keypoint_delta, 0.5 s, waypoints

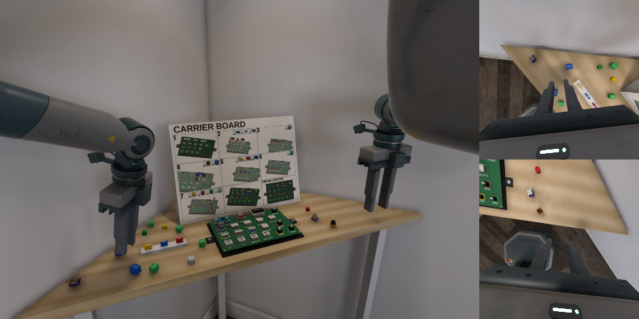R 369 352 644, 0 100 0, 93 0 36, 40. L -266 383 519, -20 98 3, 16 0 99, 24. Base. Camera 449, 0 32 95, 100 0 0

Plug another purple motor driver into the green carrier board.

R500500500 L418517459465496473504496475 B500500500
